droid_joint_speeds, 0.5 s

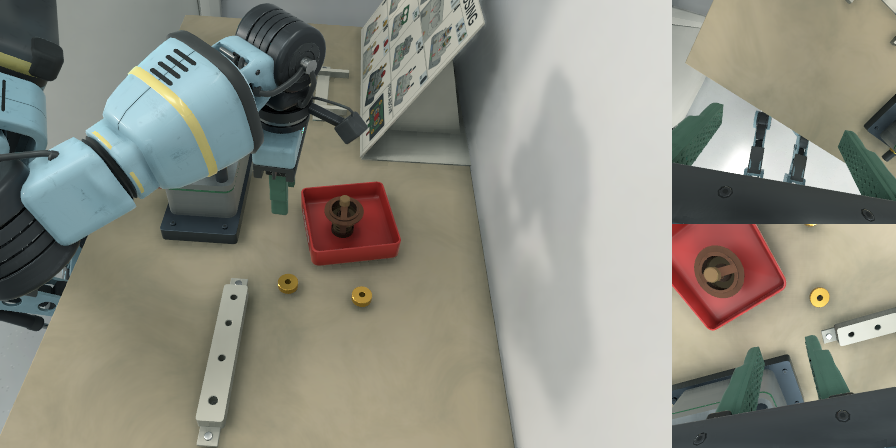R joints 2 115 51 97 113 -101 52, 472 -437 133, 0 1 -100, -45 -90 0, 40. L joints 155 20 -79 85 -62 112 -107, 471 82 233, 0 0 -100, 0 -100 0, 110. Torso joints 272. Base. Camera 337 -945 661, 26 61 -75, 94 -33 5

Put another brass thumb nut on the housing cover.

[-0.35, 0.07, 0.00, -0.56, -0.14, 0.16, -2.15, 0.63, 0.00, 0.00, 0.00, 0.00, 0.00, 0.00, 0.00, 0.00, 0.000, 0.000, 0.000, 0.000]
